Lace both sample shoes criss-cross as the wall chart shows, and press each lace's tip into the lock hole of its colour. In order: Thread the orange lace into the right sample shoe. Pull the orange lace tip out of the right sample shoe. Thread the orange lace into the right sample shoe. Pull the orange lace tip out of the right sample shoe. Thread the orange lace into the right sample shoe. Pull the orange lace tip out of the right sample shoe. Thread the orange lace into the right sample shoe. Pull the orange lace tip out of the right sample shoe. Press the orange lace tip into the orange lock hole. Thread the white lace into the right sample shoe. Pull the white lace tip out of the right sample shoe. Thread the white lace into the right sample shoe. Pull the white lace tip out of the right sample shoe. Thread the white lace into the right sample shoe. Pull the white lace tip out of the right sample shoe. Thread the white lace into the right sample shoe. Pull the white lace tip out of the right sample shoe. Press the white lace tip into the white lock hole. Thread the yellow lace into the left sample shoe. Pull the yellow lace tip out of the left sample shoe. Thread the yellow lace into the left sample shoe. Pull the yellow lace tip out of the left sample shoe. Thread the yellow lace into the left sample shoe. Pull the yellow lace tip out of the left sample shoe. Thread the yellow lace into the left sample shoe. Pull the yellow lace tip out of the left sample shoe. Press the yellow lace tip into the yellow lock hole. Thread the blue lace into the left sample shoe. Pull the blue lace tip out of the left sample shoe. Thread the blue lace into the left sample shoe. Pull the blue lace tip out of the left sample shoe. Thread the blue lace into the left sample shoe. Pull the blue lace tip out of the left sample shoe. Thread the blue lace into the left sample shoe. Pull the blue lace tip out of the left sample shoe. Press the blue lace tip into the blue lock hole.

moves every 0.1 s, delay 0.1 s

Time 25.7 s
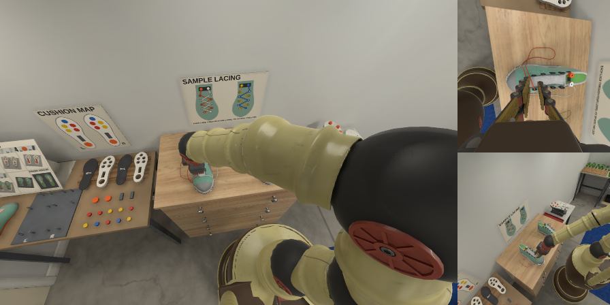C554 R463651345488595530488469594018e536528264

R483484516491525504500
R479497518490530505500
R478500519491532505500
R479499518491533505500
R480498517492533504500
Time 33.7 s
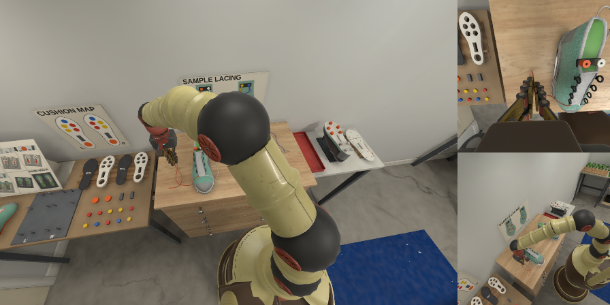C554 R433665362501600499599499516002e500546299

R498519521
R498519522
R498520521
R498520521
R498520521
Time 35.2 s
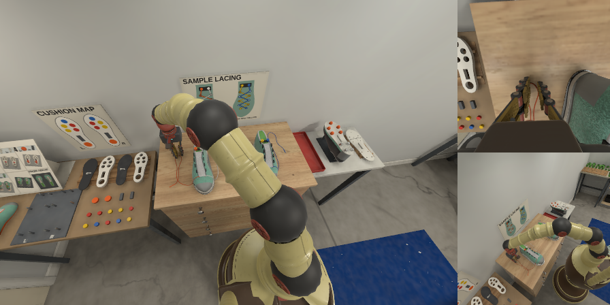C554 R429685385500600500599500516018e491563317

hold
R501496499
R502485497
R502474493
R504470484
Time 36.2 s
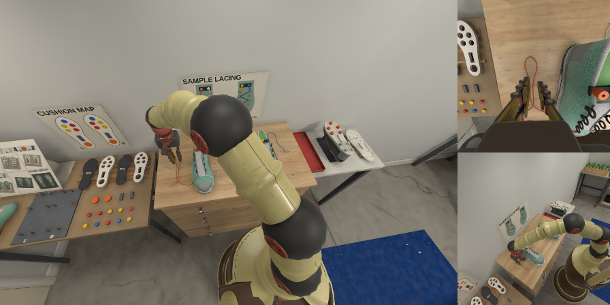C554 R432675365500600501599500516018e498549302

R508505461
R506508471
R504509485
R501506494
R501503499
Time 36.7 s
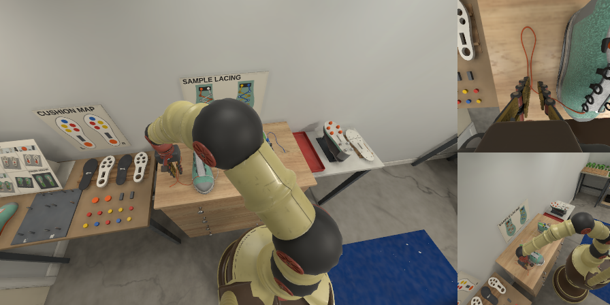C554 R434678353500600501599500516018e499547297

hold
R502499499
hold
hold
hold
R499500495500511500500
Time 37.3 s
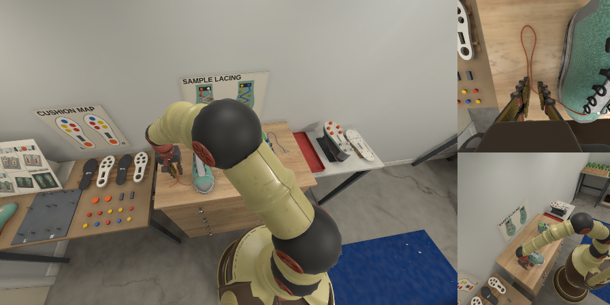C554 R434679353500600500599500516018e499547297

R497502491500522500500
R496503488500528500500
R497503488500530500500
R497503488500531500500
R496503488500531500500
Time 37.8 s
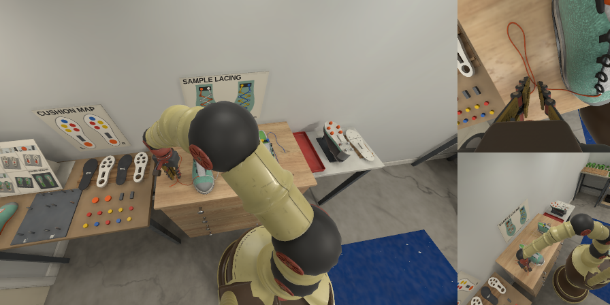C554 R432681348501600500597499475018e497548295

R495502488500531501500
R495503489500531501500
R496503489500531500500
R496503489500529500500
R497504491500523500500
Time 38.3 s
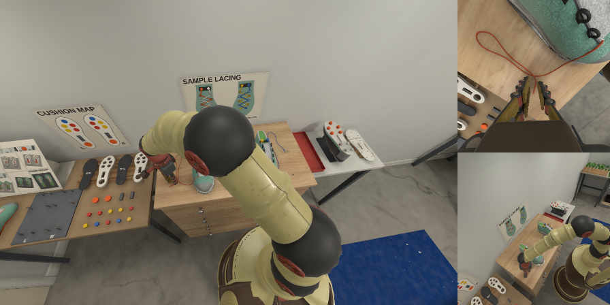C554 R429683343501600500569499428018e495548294

R499505494500515500500
R501507497
R501507498500502501482
R502504499
R502501499
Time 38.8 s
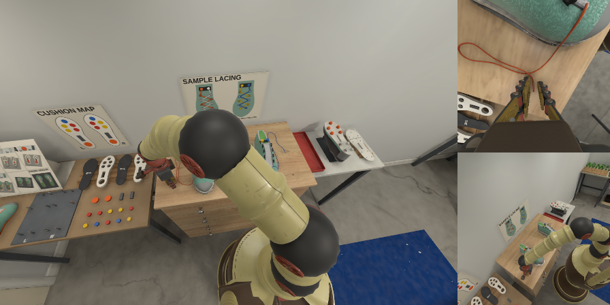C554 R428687341500600500554500416018e494549294

hold
hold
hold
hold
hold
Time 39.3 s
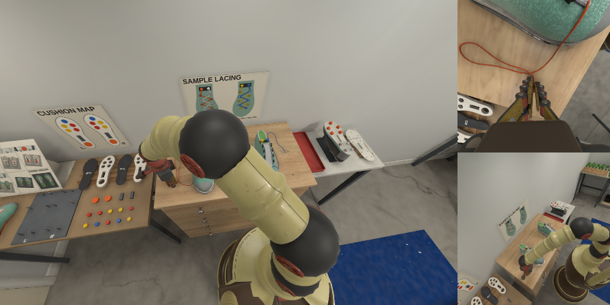C554 R428687341500600500554500416003e494549294

hold
hold
R503496493500496500500
R505493487500492500500
R505493486500484500500
R504496489500477500500
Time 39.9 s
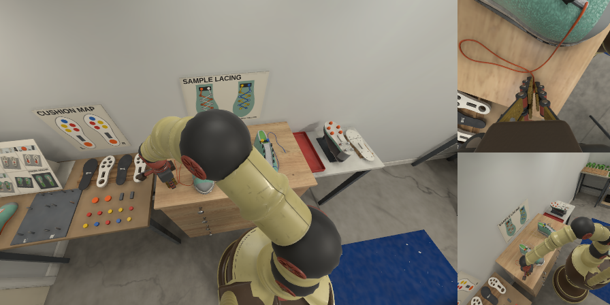C554 R430686338500600500561500420003e496547291

R504500492500473500500
R503500494500472500500
R503499494500472500500
R503499493500472500500
R503499492500472500500
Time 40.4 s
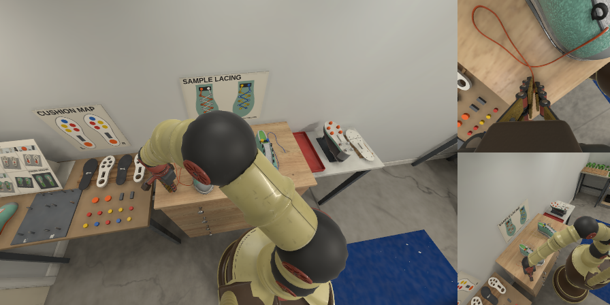C554 R431686334501600500591500458003e496547290

R503499492500473500500
R503500493499475500500
R503500494499479500514
R503499496500488500512
hold
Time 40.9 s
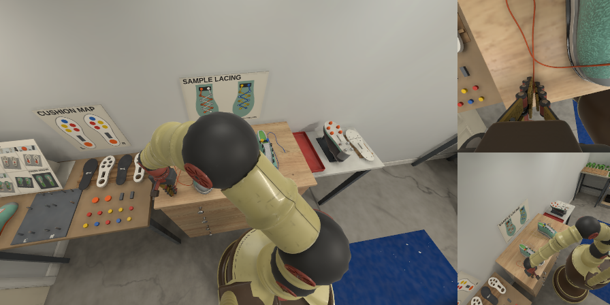C554 R431687331501600500600499500003e497546289

hold
hold
hold
hold
hold
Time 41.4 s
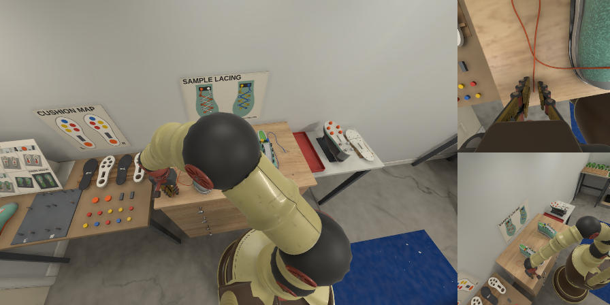C554 R432687331501600500600499501018e497546288

R501498500
R501493506
R501489511
R501488512
R501491510
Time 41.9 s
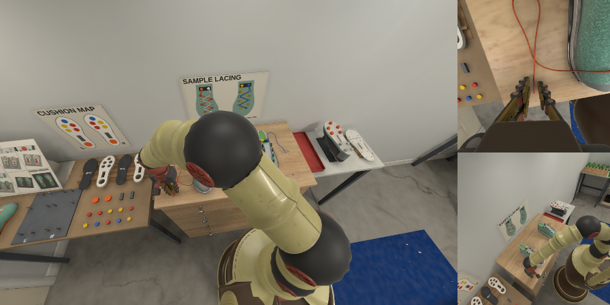C554 R432684334500600500600500501018e498546289

R501495506
R501499503
hold
hold
hold
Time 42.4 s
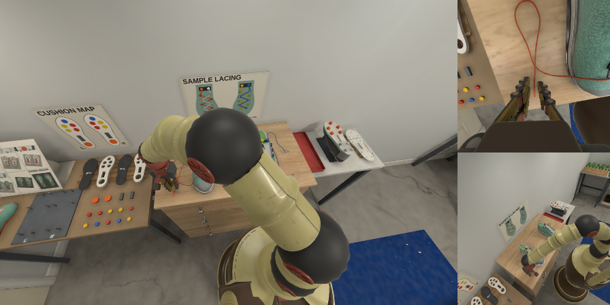C554 R432683337501600500600499501018e498546290

hold
R501499500
R502502499
R504506496500502500500
R505509495500503500500
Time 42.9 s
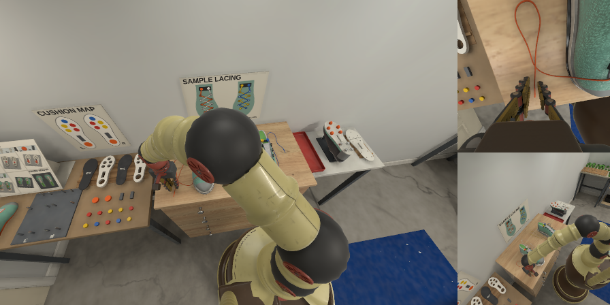C554 R432684337501600500600499501018e497546290

R503509496
R502506498500501501500
R501502499
R502502499500500500482
hold
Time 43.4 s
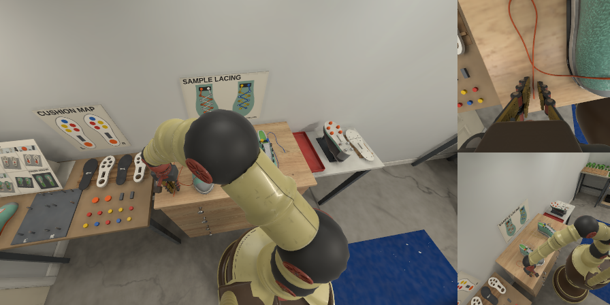C554 R432687336500600500600500498018e497547291

hold
hold
hold
R502501499
hold
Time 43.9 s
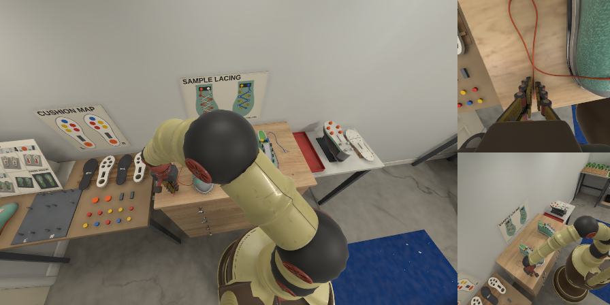C554 R432687336500600500600500498003e497547291

hold
hold
hold
hold
hold
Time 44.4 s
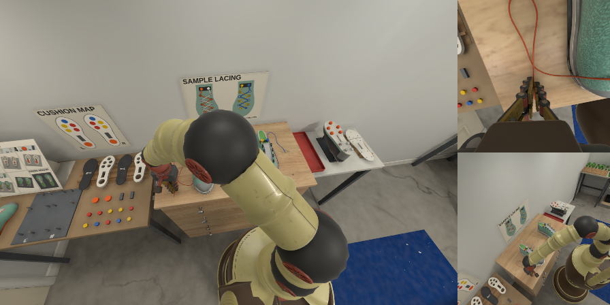C554 R432687336500600500600500498002e497547291

R503489500500498500500
R504479500501493501500
R506474501503483503500
R511477501504473504500
R513480503505467504500
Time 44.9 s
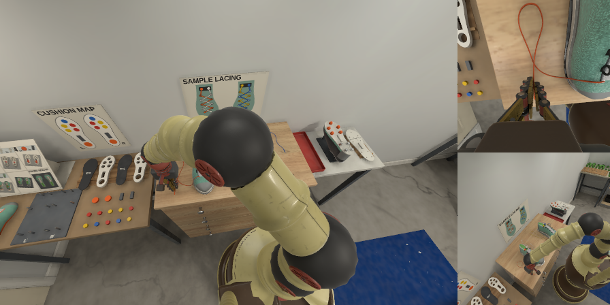C554 R435679336496600503598503520002e503542287

R513481503506465503500
R513482503507465503500
R514482503508465503500
R514483503509465502500
R514483503509465501500
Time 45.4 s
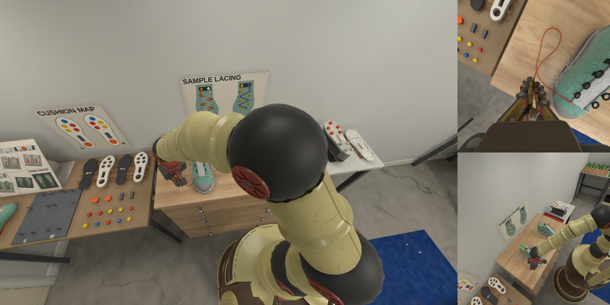C554 R441670338486598511567502574002e515536280

R514484503510466500500
R514485503510466500500
R514486502511466500500
R514486502512466500500
R514486503513466499500
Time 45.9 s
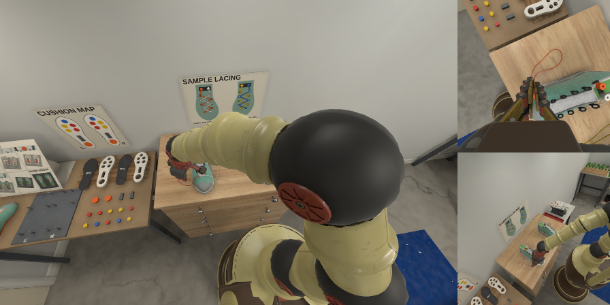C554 R447663340477596518513485598002e526532273

R515486504513468498500
R518492507510475498500
R521499510507482499500
R522505513504491499500
R520506512
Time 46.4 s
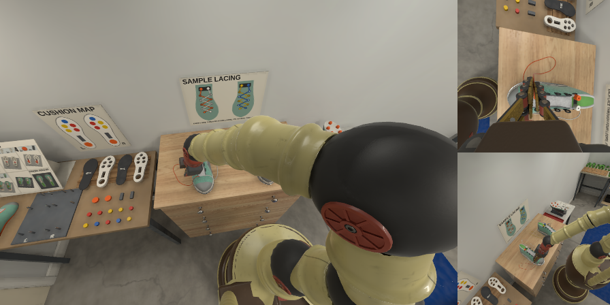C554 R455661344470593522474470592002e533532269

R514504508
R508502504
hold
R503500500
hold
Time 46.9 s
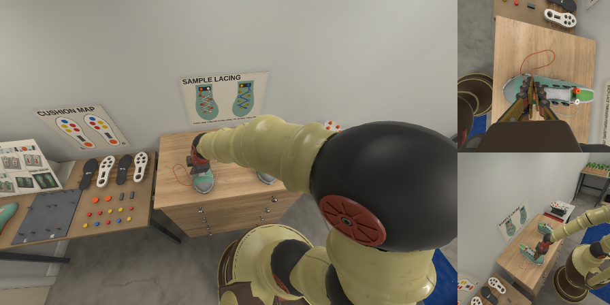C554 R459662347471593523474470592002e533532270

hold
hold
hold
R502500499
R503502499
R505503499
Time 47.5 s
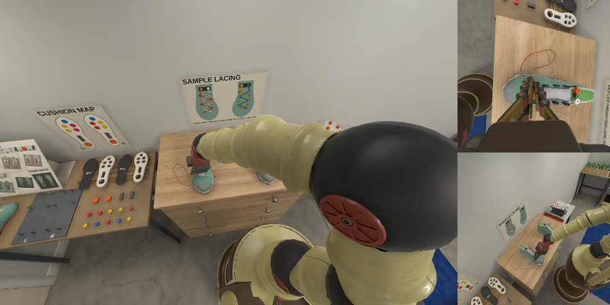C554 R459663347471593523474470592002e533532270

R506502500
R506500501
R506500501
R507500501
R507500502
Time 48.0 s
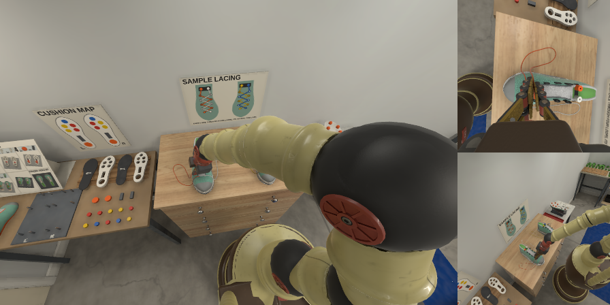C554 R461664347471593522474470592002e533532270

R507500502
R507501502
R507501502
R507500502
R506500501
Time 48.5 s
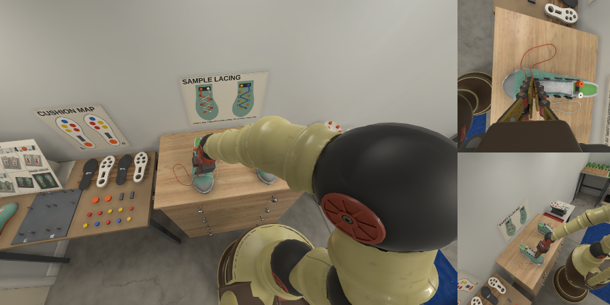C554 R464665348471593522474470592002e534532270

hold
hold
hold
hold
hold
R502499500500500500514
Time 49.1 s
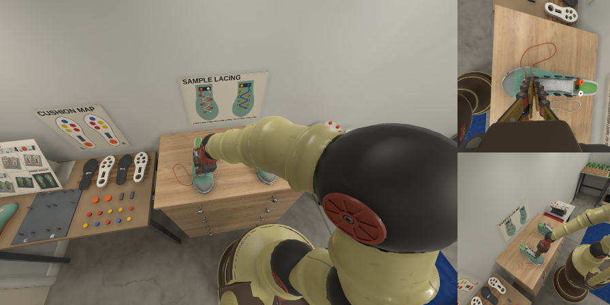C554 R465665348471593522474470592002e534532270

R502499500500500500510
hold
hold
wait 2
R503498499500500501500
R507490498499499504500
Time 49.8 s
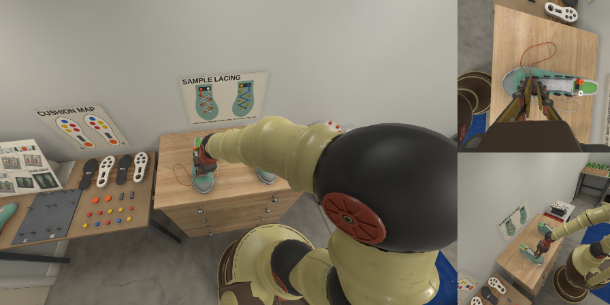C554 R465665348471593522474470592012e534532269

R511484497498499508500
R513485499496499514500
R512493501494499518500
R511499504493499521500
R510500504492498522500
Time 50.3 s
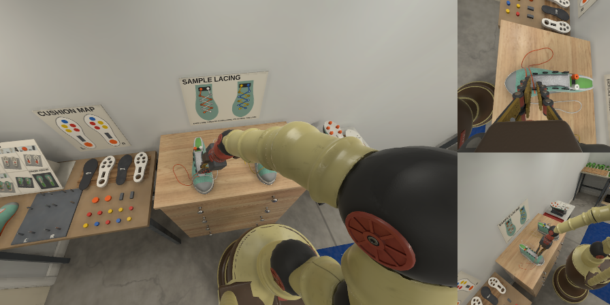C554 R469660348451586516479471593012e540537265

R510499505493498522500
R508499504495499517500
R505500502498500509500
R503500500
R502500499e501515490
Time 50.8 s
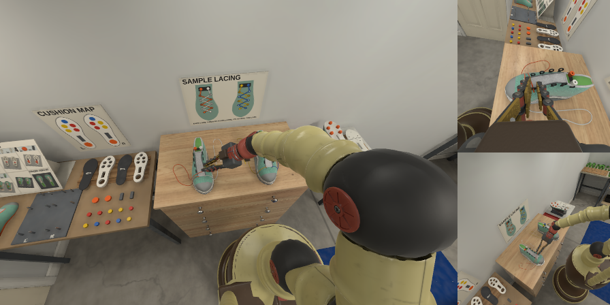C554 R473660350429570508485474595012e541542270

R502500499
Re501515490
Re501515490
Re501511493
hold
